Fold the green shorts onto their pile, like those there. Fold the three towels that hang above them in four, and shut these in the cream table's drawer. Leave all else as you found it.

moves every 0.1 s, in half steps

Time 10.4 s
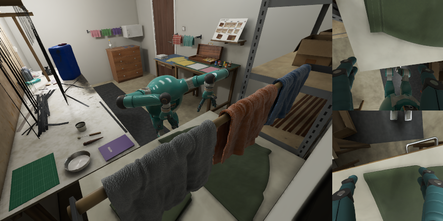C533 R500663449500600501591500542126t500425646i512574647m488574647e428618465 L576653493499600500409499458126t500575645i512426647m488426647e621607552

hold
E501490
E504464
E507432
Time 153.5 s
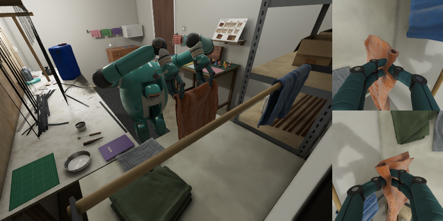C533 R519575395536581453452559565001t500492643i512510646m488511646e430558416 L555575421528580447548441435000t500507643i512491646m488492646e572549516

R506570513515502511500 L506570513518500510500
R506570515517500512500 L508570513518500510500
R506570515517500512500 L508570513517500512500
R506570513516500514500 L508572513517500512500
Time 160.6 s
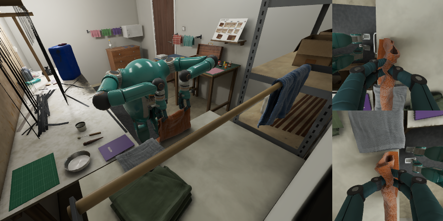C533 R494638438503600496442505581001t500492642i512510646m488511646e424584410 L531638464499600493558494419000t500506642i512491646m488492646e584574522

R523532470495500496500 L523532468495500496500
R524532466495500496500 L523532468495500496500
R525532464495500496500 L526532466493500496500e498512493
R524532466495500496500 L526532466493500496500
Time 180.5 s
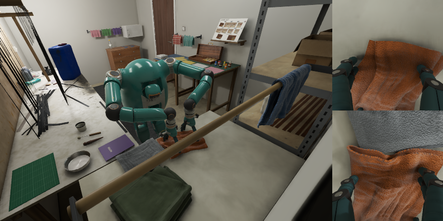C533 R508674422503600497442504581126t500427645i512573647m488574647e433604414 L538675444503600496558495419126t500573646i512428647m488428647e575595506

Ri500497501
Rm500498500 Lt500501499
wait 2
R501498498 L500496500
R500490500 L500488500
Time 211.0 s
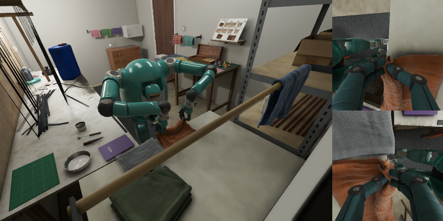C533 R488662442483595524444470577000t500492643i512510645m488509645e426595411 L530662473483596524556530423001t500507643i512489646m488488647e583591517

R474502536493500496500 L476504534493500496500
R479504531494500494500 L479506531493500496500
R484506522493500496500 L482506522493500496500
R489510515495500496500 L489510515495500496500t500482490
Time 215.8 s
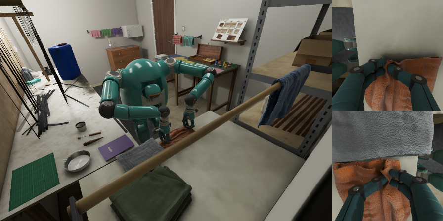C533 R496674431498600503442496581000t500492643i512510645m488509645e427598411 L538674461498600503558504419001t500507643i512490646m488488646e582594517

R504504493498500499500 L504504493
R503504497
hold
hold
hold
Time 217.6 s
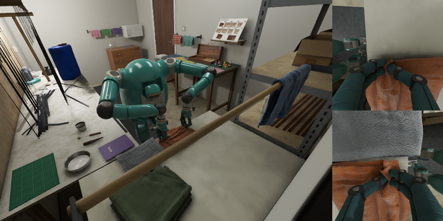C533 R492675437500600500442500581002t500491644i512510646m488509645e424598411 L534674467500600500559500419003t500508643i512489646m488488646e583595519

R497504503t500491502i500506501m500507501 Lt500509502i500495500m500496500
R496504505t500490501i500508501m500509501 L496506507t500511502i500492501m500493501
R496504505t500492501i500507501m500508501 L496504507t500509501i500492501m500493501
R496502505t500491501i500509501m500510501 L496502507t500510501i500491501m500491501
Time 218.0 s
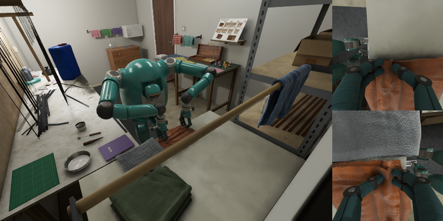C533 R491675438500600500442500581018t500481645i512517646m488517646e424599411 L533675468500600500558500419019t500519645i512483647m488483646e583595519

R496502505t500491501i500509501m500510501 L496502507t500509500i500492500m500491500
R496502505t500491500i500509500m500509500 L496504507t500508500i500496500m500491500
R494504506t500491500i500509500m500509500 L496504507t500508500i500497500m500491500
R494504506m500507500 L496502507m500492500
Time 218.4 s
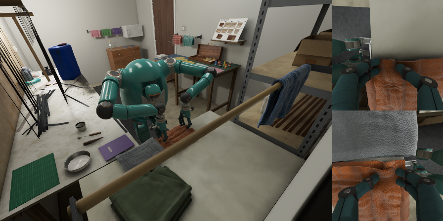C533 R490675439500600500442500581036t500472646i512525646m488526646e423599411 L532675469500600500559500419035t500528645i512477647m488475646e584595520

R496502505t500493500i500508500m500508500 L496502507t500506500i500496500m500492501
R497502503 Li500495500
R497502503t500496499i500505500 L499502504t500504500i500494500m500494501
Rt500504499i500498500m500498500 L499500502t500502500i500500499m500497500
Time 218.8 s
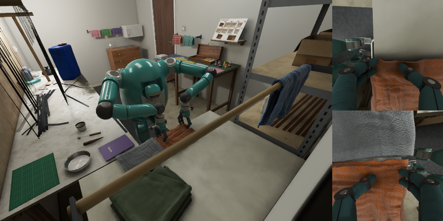C533 R490675440500600500442500581047t500467645i512531646m488532646e423599411 L532675470500600500558500419046t500533645i512472647m488469647e584595520

R499498502t500513498i500490499m500490499 L499496502t500494499i500507499m500504499
R500488500t500521495i500484497m500484497 L500488500t500486497i500513498m500511498
R501476498t500522494i500483496m500483496 L500478500t500479494i500516496m500516496
R501470498499500497500t500512497i500489498m500489498 L498470499499500497500t500486496i500511497m500512498
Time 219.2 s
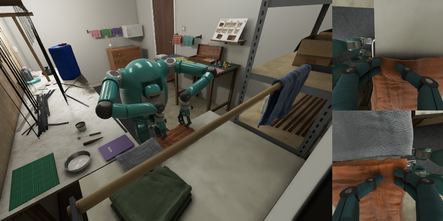C533 R489673440500600500442500581016t500485641i512518644m488518644e423597410 L532673470500600500558500419025t500521643i512482645m488477645e584594520

R502466501t500485505i500511503m500510503 L498466499t500510503i500487502m500492502
R503462499496500499500t500478506i500517504m500516504 L501464496496500499500t500516505
R504458495496500499500t500488504i500509503m500509503 L504458493496500499500t500511504i500488503m500492502
R507452492497500497500t500490501i500509501m500509501 L506452494497500497500t500508501i500491501m500493501e501464503
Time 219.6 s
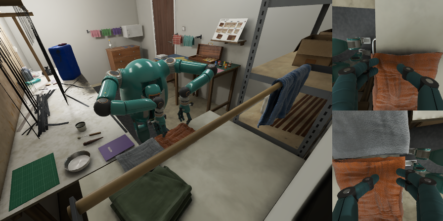C533 R490664439501600498442503581038t500472646i512527647m488527647e422593410 L532664470501600498559497419040t500529645i512472647m488472646e585589521

R508446490497500497500t500496500i500504500m500504500 L507446492497500497500t500504500i500496500m500496500e501460503
R508438490495500496500t500493500i500507500m500507500 L508440488497500497500t500505500i500494500m500495500
R508440490 L508442488497500497500t500503500
R507462492498500499500 L505462491m500498500
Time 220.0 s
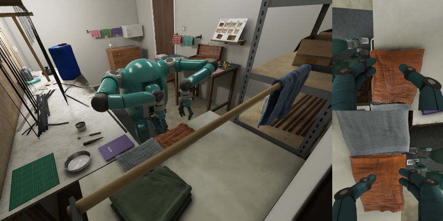C533 R491652437504600495442507581049t500466646i512533647m488533647e421585410 L534652467504600495558493419050t500534646i512467647m488467647e585581522

R503488497 Li500499500
hold
L500500500
R500500500 L500498500498500499500
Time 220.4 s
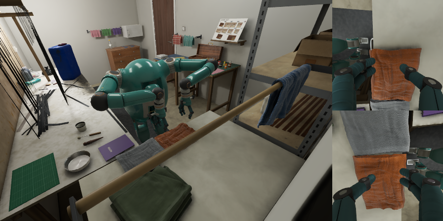C533 R492650437504600494442507581052t500465646i512534647m488534647e421585410 L534650467504600495558493419051t500535646i512466647m488467647e585580522

R505494497499500497500 L504494499
R510486495497500497500e504486501 L508486494497500497500
R517474493496500494500e506478502 L516474490496498494500
R525462489494500492500 L523462487494498492500
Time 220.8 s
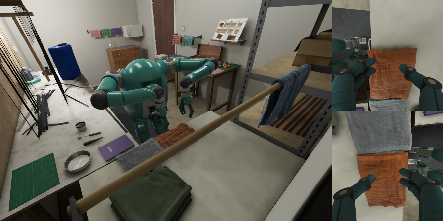C533 R494647436506600492442510581052t500465646i512534647m488534647e422582410 L536647466507599492559490420051t500535646i512466647m488467647e585578522

R534448486491498489500 L533448482491500489500
R542438482487498487500 L539438477487500487500
R544432481485498487500 L542432474486498485500
R546430481486500485500 L544432475488498485500
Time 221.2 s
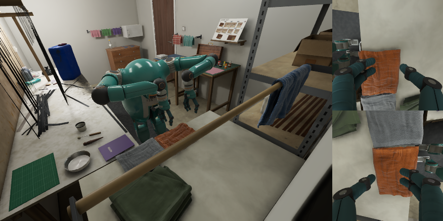C533 R503634432515598484442522579052t500465646i512534647m488534647e425576411 L544634461516597484558478421051t500535646i512466647m488467647e585571526

R547428480486500485500 L544430475488498485500
R547428480488498485500 L544430475488498485500e497462516
R547428480488498485500 L544428475486498485500
R545430479486498485500 L544430475486500485500
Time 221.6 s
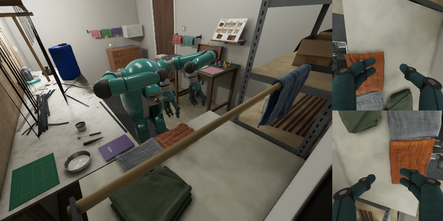C533 R513619427526593475445535576052t500465646i512534647m488534647e429569413 L554619455526593475556464425051t500535646i512466647m488467647e584563529

R545430479486498485500 L544432475487500483500
R547430480486500485500 L544430475487498483500
R546430481486500485500 L542430474488498485500
R546430481486498485500 L544430475488498485500
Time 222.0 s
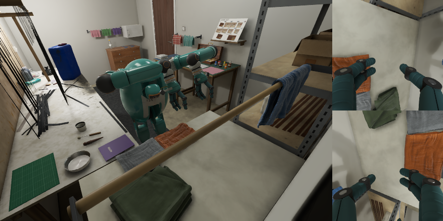C533 R523603423536587466449549571052t500465646i512534647m488534647e433563415 L564604449537587467551451429051t500535646i512466647m488467647e584559531

R545430479486498485500 L544430475486498485500
R545430479486498485500e516470516 L544430475486498485500
R547430480487498483500 L544430475486500485500
R547430480487498483500 L544430475486500485500
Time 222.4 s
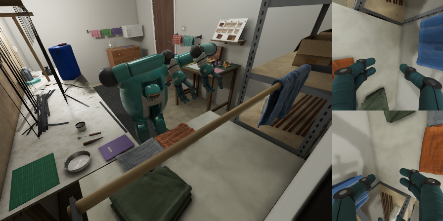C533 R534588418546578459454561564052t500465646i512534647m488534647e437557419 L573588444546579459546439435051t500535646i512466647m488467647e582554532

R547432480488498486500 L544432475487498483500e491478501
R545430479486500485500 L544432475487498483500
R544432481486500485500 L542430474486498485500
R544430481486498485500 L542430474486498485500
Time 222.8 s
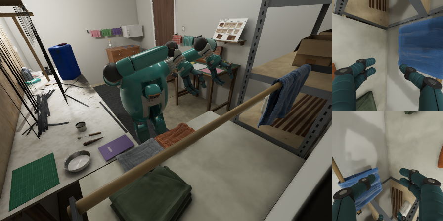C533 R544573414555569452461572558052t500465646i512534647m488534647e442552422 L583573438555568452539428442051t500535646i512466647m488466647e581551532

R547430480486498485500 L544430475486500485500
R547432478486498485500 L544432475486500485500
R547432480486498485500 L544432475486498485500
R542436480488500485500 L542436476488498485500
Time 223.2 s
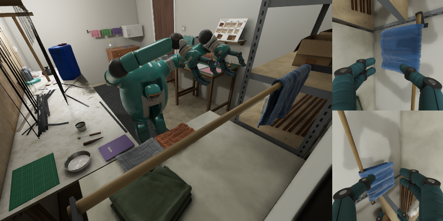C533 R554557409562557447468581550052t500465646i512534647m488534647e448549427 L593558432562557447531419450051t500535646i512466647m488466647e579548531

R535444484489500488500 L535444478490498486500
R530456487491500489500 L529454482491500489500
R520470492492498491500 L520470490494500494500
R512482496 L511482493495500496500
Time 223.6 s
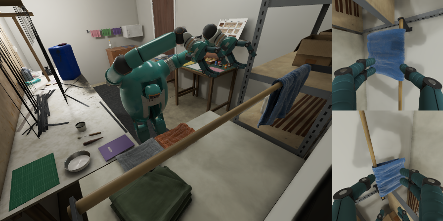C533 R561547406567549444475586544052t500465646i512534647m488534647e453547431 L600547428567549444526414456051t500535646i512466647m488466647e577547529

R505492497 L503492497
hold
hold
R500500500
B501500500
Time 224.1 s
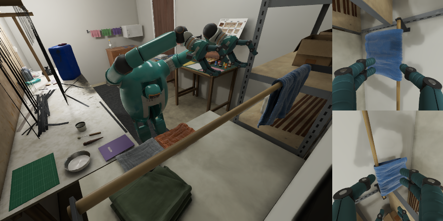C533 R562546406567548444475586544052t500465646i512534647m488534647e453547432 L600546428567547443525413457051t500535646i512466647m488466647e577547529

B509500504
B523500510
B538501517
B549501522
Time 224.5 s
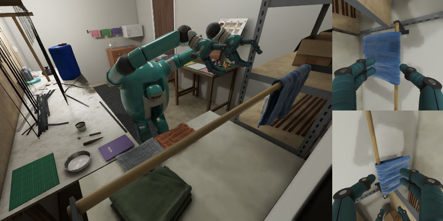C533 R569545403569547445474587543052t500465646i512534647m488534647e461546424 L607546426569547445525413458051t500535646i512466647m488466647e582547525

B555501525
B555501525
B550502522
B539501518
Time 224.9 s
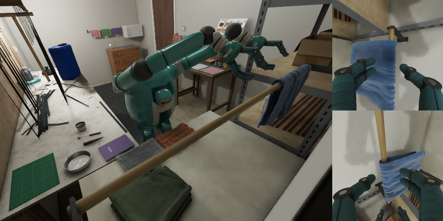C533 R592546390573548451471586541052t500465646i512534647m488534647e482546406 L629547416573548450529413459051t500535646i512466647m488466647e595547515

B525501512
hold
hold
hold
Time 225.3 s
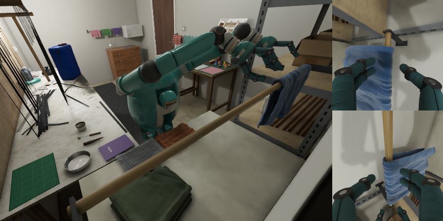C533 R599546388573548452470586540052t500465646i512534647m488534647e488547401 L635547415574548452530413460051t500535646i512466647m488466647e600547512

hold
hold
hold
hold
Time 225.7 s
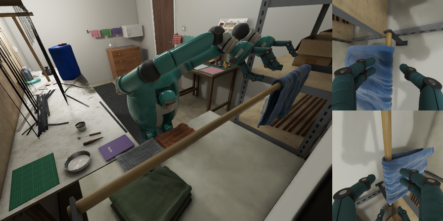C533 R599547388573548452470586541052t500465646i512534647m488534647e488547401 L634547415573548452530414460051t500535646i512466647m488466647e599547513

hold
L499498502
hold
hold
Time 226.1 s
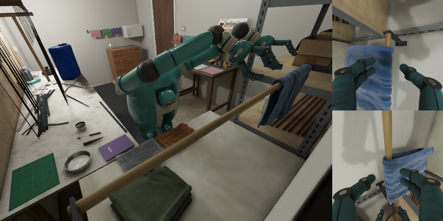C533 R598546389574548452470586540052t500465646i512534647m488534647e488547401 L634546415574548452530413460051t500535646i512466647m488466647e599547513

R505502498 L504502497
R509504495 L507504494
R516512490 L515512487
R523518484 L522518482
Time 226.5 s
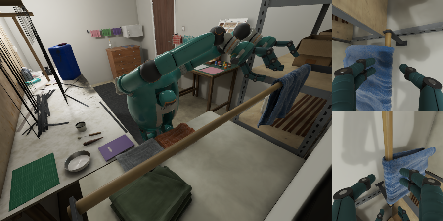C533 R600547388574548452470586540052t500465646i512534647m488534647e489547402 L636548414573548452530413460051t500535646i512466647m488466647e599547511

R528522482 L525520479
R528522482 L525518479
R528520482 L525520479
R528520482500502500500 L525520479
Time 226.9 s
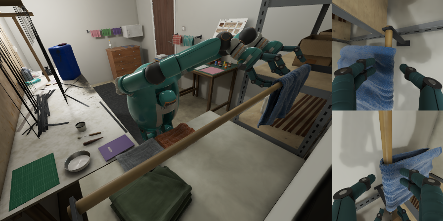C533 R607552384574548452470586540052t500465646i512534647m488534647e494551404 L641552409573548452530413460051t500535646i512466647m488466647e600550508

R528522482 L525520479
R526520483 L525518481
R517514488 L518514486
R510508493 L511506492
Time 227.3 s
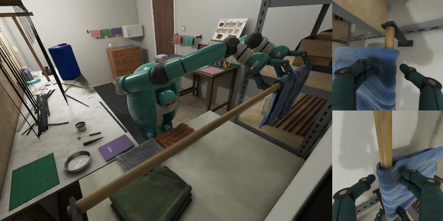C533 R612556380573548452470586541052t500465646i512534647m488534647e499553408 L646556405573548452530413460051t500535646i512466647m488466647e599552504

L504502497
L500500500500502500500
L500500500
R501500498 L502500501500500500500
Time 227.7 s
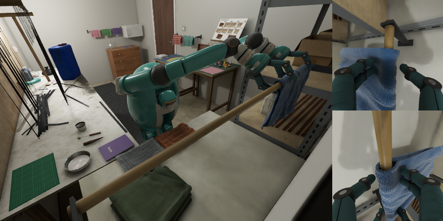C533 R612556380573548452471586541052t500465646i512534647m488534647e499554408 L647556405573548451529413460051t500535646i512466647m488466647e600553504

hold
hold
hold
hold
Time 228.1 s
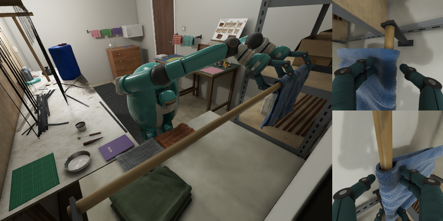C533 R612556380573548452471586541052t500465646i512534647m488534647e499554408 L647556405573548451529413460051t500535646i512466647m488466647e600553504

hold
Rt500505500i500495500m500495500 Lt500495500i500505500m500505500
hold
Rt500505500i500494500m500495500 Lt500495500i500505500m500505500
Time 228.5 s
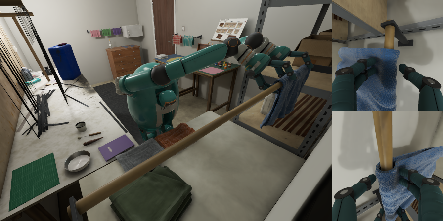C533 R612556380573548452471586541046t500468646i512531647m488531647e499554408 L647556405573548451529413460046t500532646i512469647m488469647e600553504

Rt500505500i500494500m500494500 Lt500495500i500505500m500505500
Rt500505500i500494500m500494500 Lt500495500i500505500m500505500
Rt500505500i500494500m500494500 Lt500495500i500505500m500505500
Rt500505500i500494500m500494500 Lt500495500i500505500m500505500
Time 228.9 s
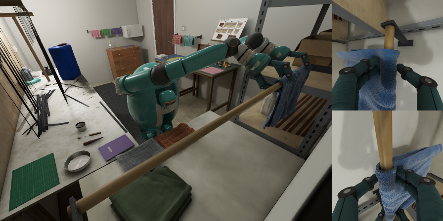C533 R612556380573548452471586541034t500474646i512525647m488525647e499554408 L647556405573548451529413460035t500526646i512474647m488474647e600553504

Rt500505500i500494500m500494500 Lt500495500i500505500m500505500
Rt500505500i500494500m500494500 Lt500495500i500505500m500505500
Rt500505500i500494500m500494500 Lt500495500i500505500m500505500
Rt500505500i500494500m500494500 Lt500494500i500505500m500505500
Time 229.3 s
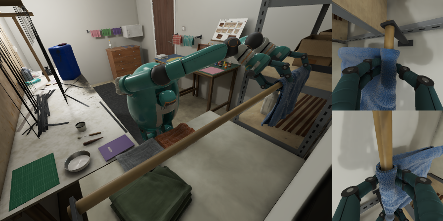C533 R612556380573548452471586541023t500479646i512519647m488519647e499554408 L647556405573548451529413460025t500521646i512479647m488480647e600553504

Rt500506499i500493499m500493499 Lt500494500i500506500m500505500
Rt500506499i500493499m500492499 Lt500498500i500506500m500505500
Rt500502499i500492499m500496499 Lt500499499i500507499m500506500
Li500503499m500506500
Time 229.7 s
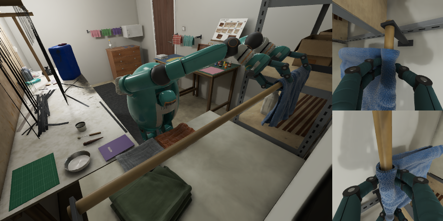C533 R612556380573548452471586541020t500480646i512516648m488518648e499554408 L647556405573548451530413460022t500521647i512481648m488483647e600553504

Ri500492498 Lm500507499
Rt500504499i500495498m500495498 Lt500497499m500508499
Rt500508498i500493497m500492498 Lm500508499
Rt500512496i500490496m500489496 Lt500495498i500505498m500505498
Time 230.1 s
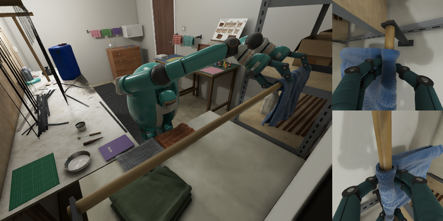C533 R612556380573548452470586541019t500479646i512514648m488518648e499554408 L647556405573548451530413460022t500522646i512481648m488485648e600553504

Rt500513495i500488495m500488496 Lt500490497i500509497m500509496
Lt500486495i500512496m500512495
hold
hold
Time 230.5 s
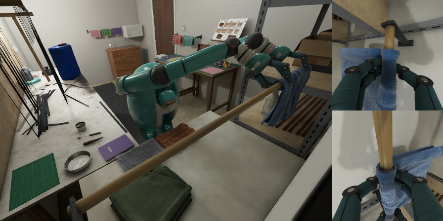C533 R613556380573548452470586541018t500481645i512514648m488518648e499554408 L647556405573548451530413460020t500520646i512482647m488486648e600553504

hold
hold
hold
hold
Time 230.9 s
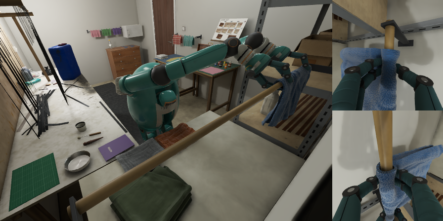C533 R613556380573548452470586541018t500481645i512514648m488518648e499554408 L647556405573548452530413460020t500520646i512482647m488486648e600553504

hold
hold
hold
hold
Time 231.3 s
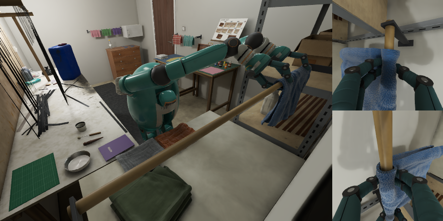C533 R613556380573548452470586541018t500481645i512514648m488518648e499554408 L647556405573548452530413460020t500520646i512482647m488486648e600553504

hold
hold
hold
hold
hold
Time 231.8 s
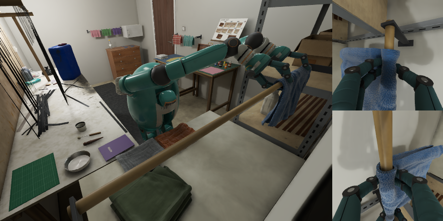C533 R613556380573548452470586541018t500481645i512514648m488518648e499554408 L647556405573548451530413460020t500520646i512482647m488486648e600553504

hold
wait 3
L498498499
R499498502 L497498501
R496498503
